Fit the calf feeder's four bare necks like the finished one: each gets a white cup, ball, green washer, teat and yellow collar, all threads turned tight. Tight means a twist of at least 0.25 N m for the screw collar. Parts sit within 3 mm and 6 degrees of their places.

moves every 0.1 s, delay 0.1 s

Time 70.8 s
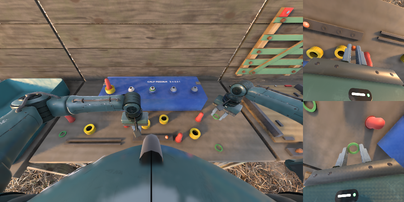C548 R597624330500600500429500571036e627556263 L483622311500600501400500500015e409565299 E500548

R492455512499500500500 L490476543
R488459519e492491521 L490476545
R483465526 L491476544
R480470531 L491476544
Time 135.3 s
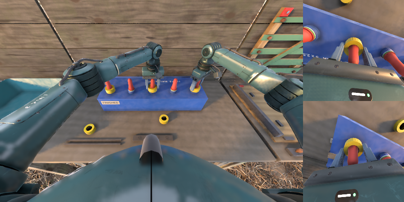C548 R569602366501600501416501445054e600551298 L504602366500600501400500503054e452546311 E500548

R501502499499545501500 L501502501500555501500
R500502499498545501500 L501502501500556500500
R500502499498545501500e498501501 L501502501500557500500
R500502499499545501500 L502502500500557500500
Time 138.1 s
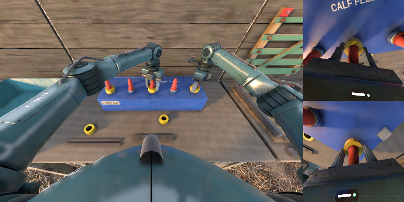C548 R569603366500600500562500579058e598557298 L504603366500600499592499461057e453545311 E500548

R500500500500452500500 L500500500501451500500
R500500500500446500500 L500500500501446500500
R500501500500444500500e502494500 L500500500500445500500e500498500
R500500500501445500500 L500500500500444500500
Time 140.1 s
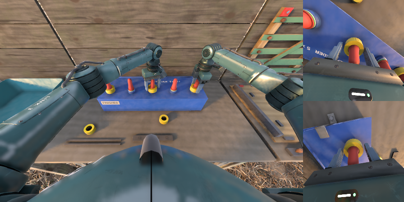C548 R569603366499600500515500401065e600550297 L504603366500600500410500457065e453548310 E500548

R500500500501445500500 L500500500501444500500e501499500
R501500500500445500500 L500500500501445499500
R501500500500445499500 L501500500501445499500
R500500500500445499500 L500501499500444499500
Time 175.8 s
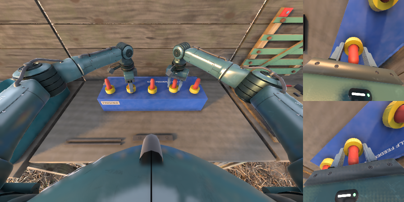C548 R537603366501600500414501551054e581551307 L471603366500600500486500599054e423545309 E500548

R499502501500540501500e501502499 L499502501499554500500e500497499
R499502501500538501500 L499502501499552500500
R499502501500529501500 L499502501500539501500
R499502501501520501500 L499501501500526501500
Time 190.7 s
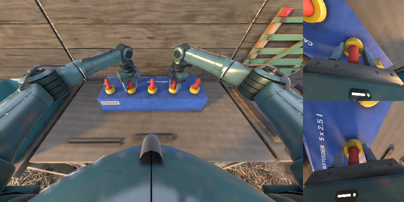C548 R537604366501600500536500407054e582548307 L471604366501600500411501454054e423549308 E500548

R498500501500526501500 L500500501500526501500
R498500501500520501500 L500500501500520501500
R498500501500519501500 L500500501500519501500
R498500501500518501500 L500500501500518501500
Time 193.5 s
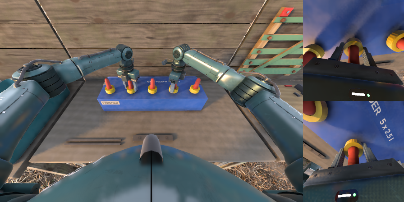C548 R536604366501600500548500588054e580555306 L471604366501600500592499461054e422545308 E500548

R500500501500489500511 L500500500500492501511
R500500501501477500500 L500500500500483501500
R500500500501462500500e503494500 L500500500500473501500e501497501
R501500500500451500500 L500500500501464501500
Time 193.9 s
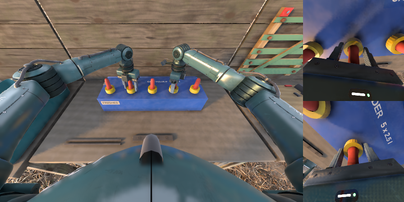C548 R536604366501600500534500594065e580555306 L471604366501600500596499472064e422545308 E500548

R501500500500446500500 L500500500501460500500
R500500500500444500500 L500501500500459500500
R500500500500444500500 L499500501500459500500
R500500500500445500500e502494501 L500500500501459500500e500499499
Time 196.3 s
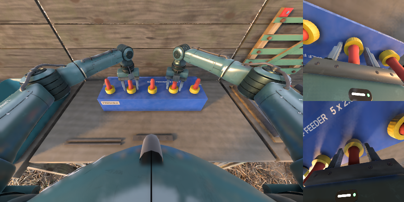C548 R536605366500600500599500485065e581547307 L471605366500600499402500481065e423549308 E500548

R500500500500467500500 L500500500500476500500
hold
hold
hold
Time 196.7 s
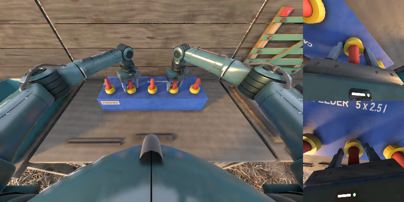C548 R536604366500600500594500534065e581547307 L471604366500600499415499447065e423549308 E500548

R500500500500510500485e501495500 L500500500500507500484
R500500500500522500500 L500500500500515500500
R500500500500537500500 L500500500500525500500
R500500500500548500500 L500500500500533500500
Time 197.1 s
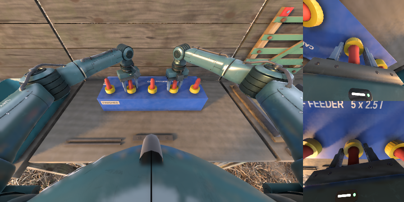C548 R536604366500600500598500519055e582545307 L471604366500600499410499456055e423548308 E500548

R499500500499553500500 L500500500500537500500
R499500500499554500500 L500500500499537500500e500496500
R499500500500555500500 L500500500499537500500
R499500500500554500500 L500500500499537500500
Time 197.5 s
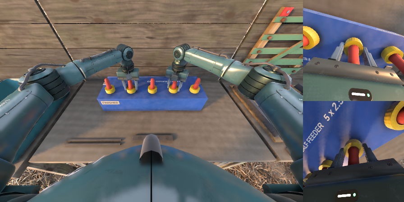C548 R537605366500600500584500447055e581547307 L471604366500600500400500507054e423548308 E500548

R498500500500554500500e499502500 L500500500500537500500
R498500500500555501500 L500500500500537500500
R498500501500555501500 L500500500499537500500
R498500501500552501500e500499500 L500500500499535500500
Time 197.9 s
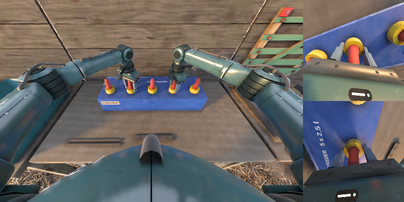C548 R537605366500600500519500402055e582549307 L471605366500600500419500558054e423548308 E500548

R498500501500539501500 L500500500499526500500
R498500501500526501500 L500500500500517500500
R498500502500520501500 L500500500500513500500
R498500502500518501500 L500500500500512500500
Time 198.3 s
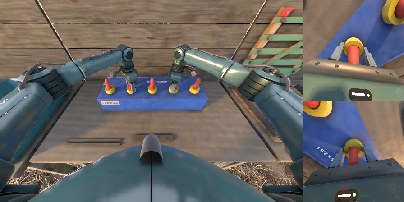C548 R537605366500600500461500408054e582548307 L471605366499600500448500585054e423548308 E500548

R498500502500517501500 L500500500499512500500e500495500
R498500502500520501500 L500500500499514500500
R498500502500533501500 L500500500499523500500
R498500502500546501500 L500500501499532500500
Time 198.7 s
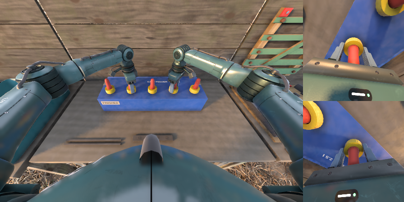C548 R537605366501600500436501423054e582549307 L471605366499600500465500594054e423547309 E500548

R498500502500553501500 L500500501499536500500
R498500502500555501500e499501500 L500500501499536500500
R499500503500555501500 L500500501499536500500
R499500503500554501500 L500500501499537500500
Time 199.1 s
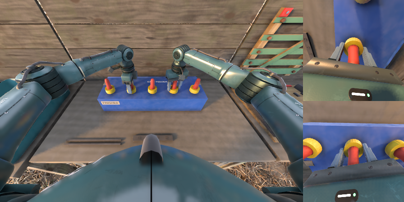C548 R537605366501600500401501486054e581550307 L471605366500600501515499599054e422547309 E500548

R499500503501554501500 L500500501499537501500e502497501
R499500503501555501500 L500500501499537501500
R500500503501555501500 L500500501499537501500
R500500502501552501500e502501499 L500500501499536501500
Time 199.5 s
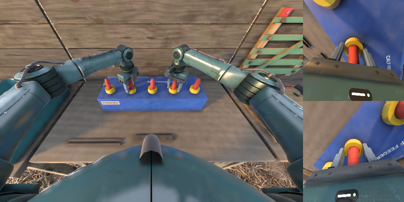C548 R536605366501600499422501562055e580552307 L471605366500600501564499576054e422546309 E500548

R500500500500479500500 L500501500500487500500
hold
hold
hold
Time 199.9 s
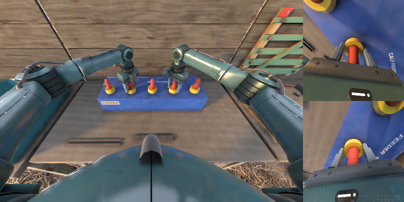C548 R536605366501600500426501567055e581552307 L471605366500600500566500575054e423547309 E500548

hold
R500501500500520500500
R500501500500539500500
R500501500500546500500
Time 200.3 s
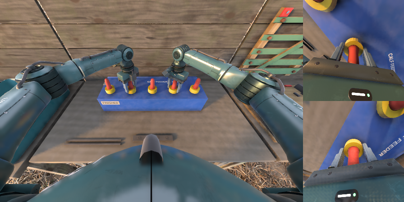C548 R536605366501600500430501572055e581552306 L471605366500600500566500575054e423547309 E500548

R500501500500544500500
R500500500500491500500 L500500500500500500500
hold
hold
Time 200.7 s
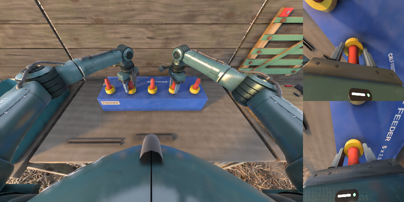C548 R536605366501600500460501592054e580554306 L471605366500600500566500575054e423547309 E500548

hold
hold
R501500500500501500492 L500500500500502500492
R501500500500502500500 L500500500500504500500
R501500500500504500500 L500500500500507500500
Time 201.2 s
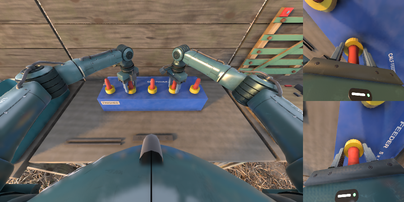C548 R536605366501600500451501587054e580554306 L471605366500600500567500575054e423547308 E500548

R501500500500506500500 L500500500500510500500
R501500500500507500500 L500500500500511500500
R501500500500508500500 L500500500500511500500
R501500500500508500500 L500500500500511500500
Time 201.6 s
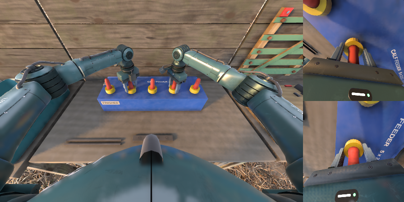C548 R536605366501600500457501590054e580554306 L471605366500600500575500566053e423547308 E500548

R501500500500507500500 L500500500500511500500
R501500500500506500500
R501500500500504500500
hold
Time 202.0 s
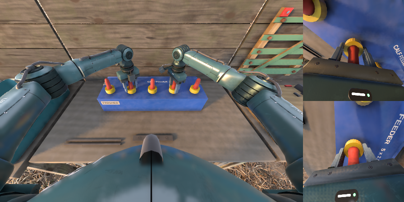C548 R536605366501600500463501593054e580554306 L471605366500600501582500557053e422547308 E500548

hold
R501500500500503500512 L501500499499503500511
hold
L501500499500502501500
L499500500
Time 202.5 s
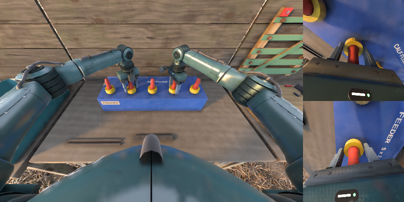C548 R536605366501600500465501594066e580554306 L471605366500600500583500555063e423547308 E500548

R499500500500500500500
hold
hold
hold
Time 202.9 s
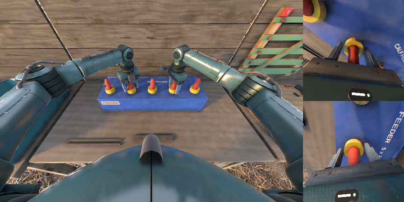C548 R536605366501600500465501594066e580554306 L471605366499600500584500555064e423547308 E500548

R500488500e502491501 L500489500
R500475499 L500476500
R501461497 L500463497
R501454492500500500514 L499456492500500500515
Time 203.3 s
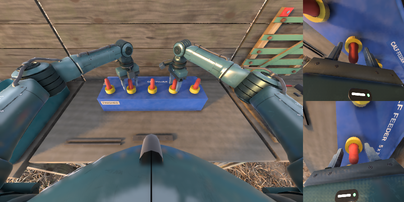C548 R536598366501600500465501594066e581551307 L471598366499600501584500555064e422544309 E500548

R501455481500498500500 L496457482
R503461468500495500500e522482494 L493463470e475482491
R504472458500493500500e531478489 L491476460e467488486
R504483451499492500500e533479486 L489487453
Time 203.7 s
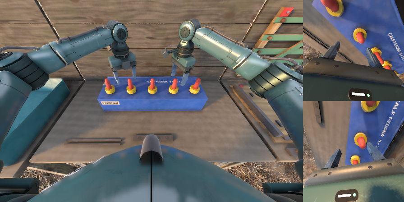C548 R537580356500600501461500592080e587544305 L469581356499600501584500555079e416537307 E500548

R504493449499491500500e532486483 L489495451
R504499452499492500500e527490484 L490498454
R503509467499495500500e518499489 L493505466
R501517484e509505494 L496511481
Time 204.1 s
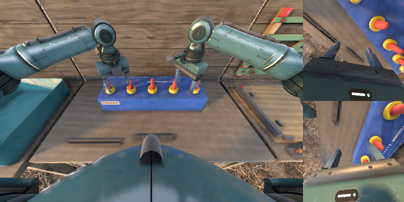C548 R538577336500600501450499587080e600537299 L464578337499600501584500555079e402536300 E500548

R500514495 L498510492
R500505499
hold
hold
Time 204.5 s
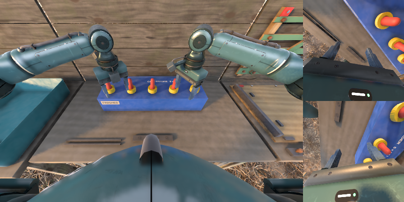C548 R538580333500600500450500586080e603538297 L463581333499600501584500555079e398537297 E500548

hold
hold
hold
hold
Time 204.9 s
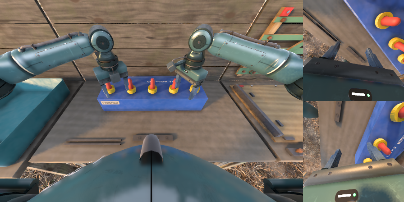C548 R538581333500600500450500586080e602538297 L463581333499600500584500555079e399537298 E500548

hold
hold
hold
hold
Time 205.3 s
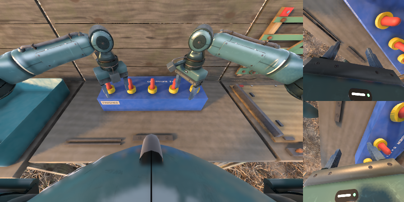C548 R538581333500600500450500586080e602538297 L463581333499600500584500555079e399537298 E500548

hold
hold
hold
hold
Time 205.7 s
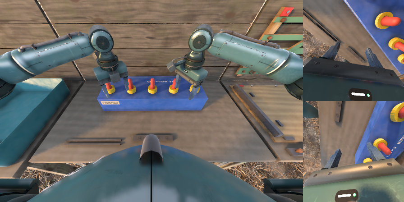C548 R538581333500600500450500586080e602538297 L463581333499600500584500555079e399537298 E500548

done
